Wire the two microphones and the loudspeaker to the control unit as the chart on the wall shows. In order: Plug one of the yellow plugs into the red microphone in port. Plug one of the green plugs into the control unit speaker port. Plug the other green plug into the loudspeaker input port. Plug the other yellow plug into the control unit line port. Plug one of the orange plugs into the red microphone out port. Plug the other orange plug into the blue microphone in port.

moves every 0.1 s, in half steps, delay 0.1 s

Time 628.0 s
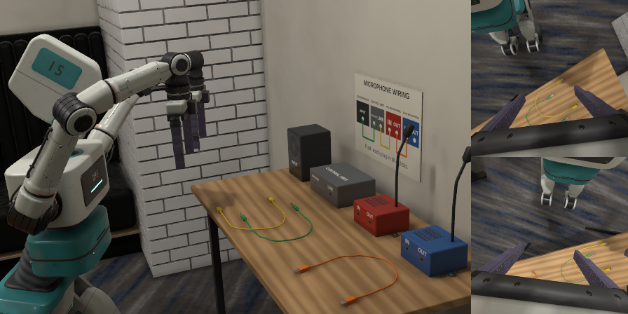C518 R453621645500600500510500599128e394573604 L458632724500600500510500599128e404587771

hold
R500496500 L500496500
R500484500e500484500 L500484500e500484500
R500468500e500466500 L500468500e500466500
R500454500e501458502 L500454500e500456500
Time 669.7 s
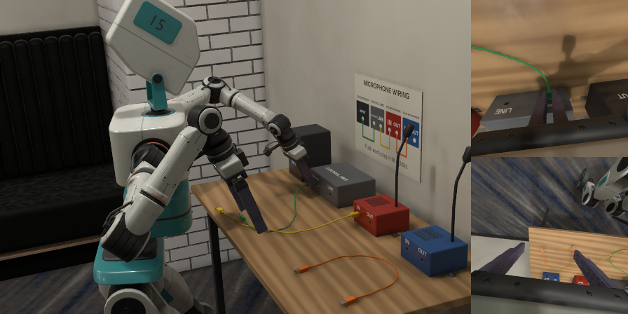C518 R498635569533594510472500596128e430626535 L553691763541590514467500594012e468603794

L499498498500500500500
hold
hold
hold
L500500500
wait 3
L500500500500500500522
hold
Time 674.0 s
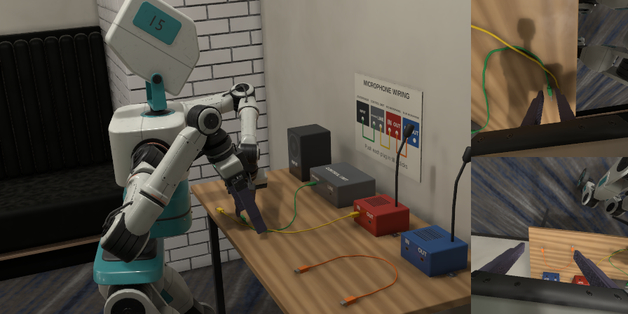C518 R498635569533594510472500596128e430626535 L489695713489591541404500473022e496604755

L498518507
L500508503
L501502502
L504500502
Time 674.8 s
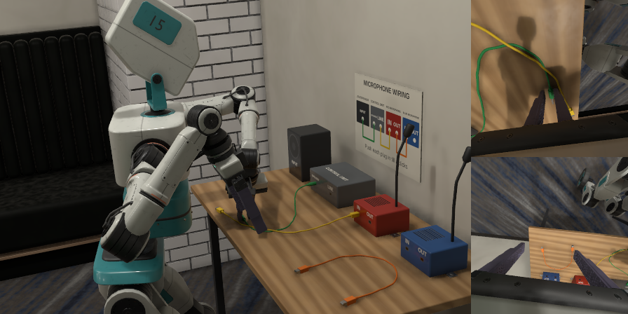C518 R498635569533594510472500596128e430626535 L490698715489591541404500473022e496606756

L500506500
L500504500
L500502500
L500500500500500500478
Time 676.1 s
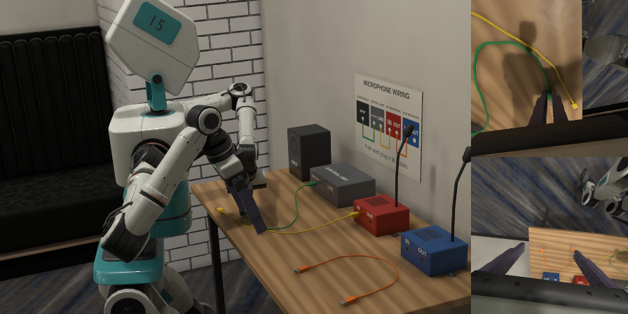C518 R498635569533594510472500596128e430626535 L490695722493591541402500481012e493604761

L512478601501536502500e442466585
L520476602503540500500e432470588
L526474597503544500500e423474583
L532472587502548499500
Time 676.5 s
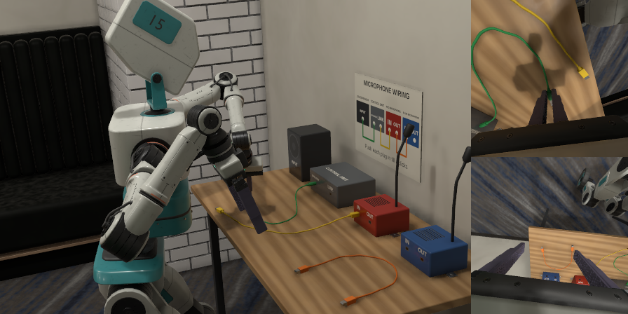C518 R498635569533594510472500596128e430626535 L494690747506591542401500514012e476596785

L535476582500548500500e403506580
L535484582501548502500e393540583
L535494585503548500500e387550573
L535498585503548497500e384548557
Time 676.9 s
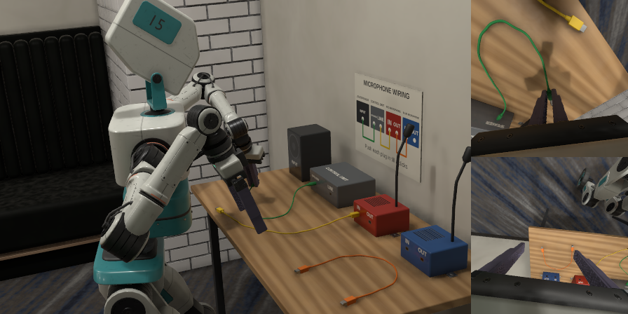C518 R498635569533594510472500596128e430626535 L502686765520591536412500548012e453602802

L536498584503548497500e384548541
L535500585503548500500e389540530
L535504585501550502500
L536504584502550499500
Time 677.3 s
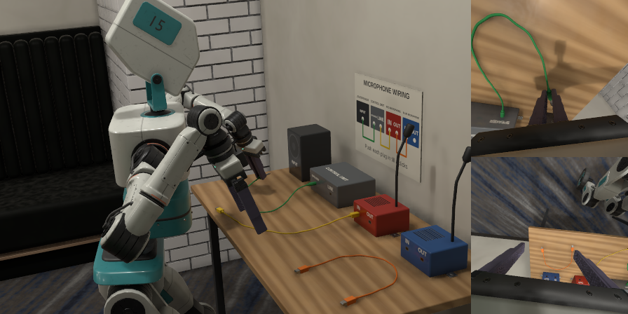C518 R498635569533594510472500596128e430626535 L510686783532591527435500576012e429611809

L538510582502548499500
L541512580502544499500
L548514567502536499500
L554514552502524499500
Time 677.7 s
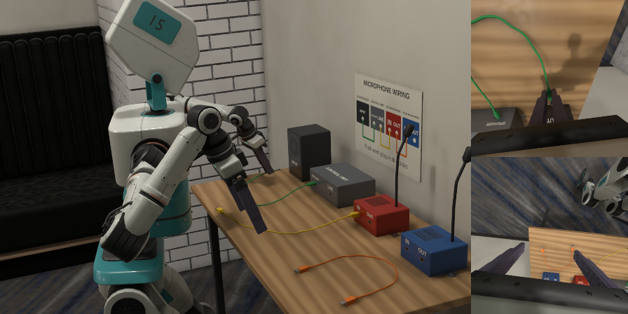C518 R498635569533594510472500596128e430626535 L517689799539590517460500592012e421614809

L548512531502512499500
L535508518502506499500
L519504508
L508502504
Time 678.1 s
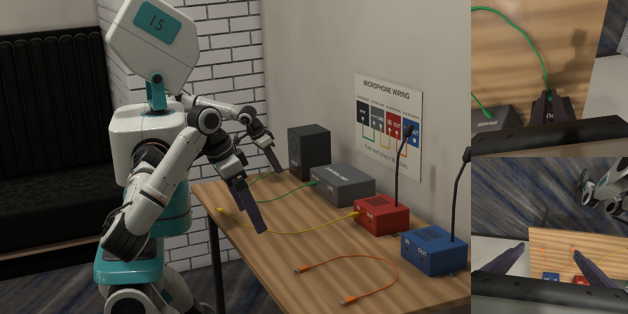C518 R498635569533594510472500596128e430626535 L527691805541590514468500595012e427612809

L503500500
hold
hold
L497500500500500503500
L496500498
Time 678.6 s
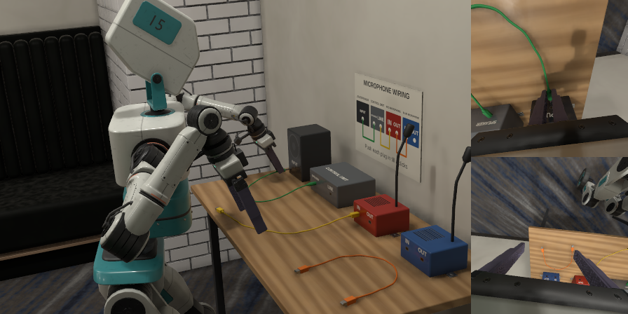C518 R498635569533594510472500596128e430626535 L527691805541590514468500595012e428612809

L497500500498498501500
hold
hold
hold
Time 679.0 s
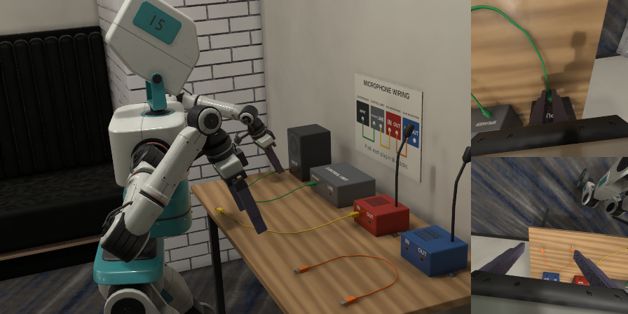C518 R498635569533594510472500596128e430626535 L527691805540591513468500595012e428612809

L507498499
L513498500502502499500
L516500500
L512500503
L511500504
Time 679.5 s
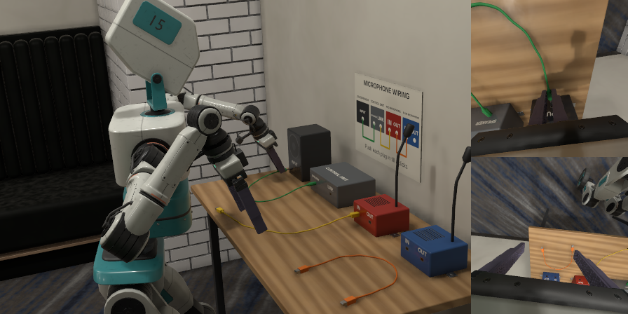C518 R498635569533594510472500596128e430626535 L529691805541590514468500595012e430612809

L511500504
hold
L503500500
hold
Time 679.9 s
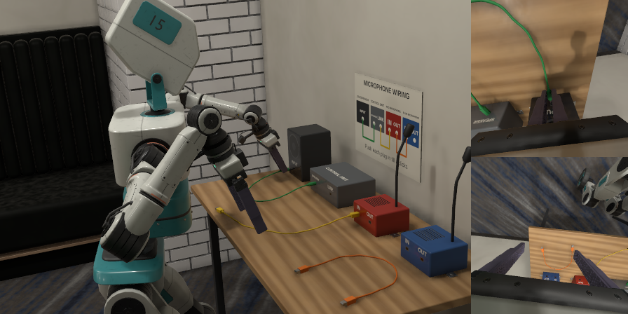C518 R498635569533594510472500596128e430626535 L531691806541590514469500595012e432611809

hold
L508500504e510490497
L517500505
L521498507
L522500508
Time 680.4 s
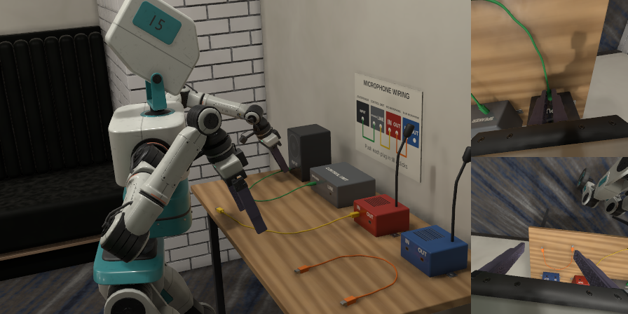C518 R498635569533594510472500596128e430626535 L533691806541590514469500595012e434610808

L523500510500500497500
L525498508502500496500
L533498512
L536498512502500493500
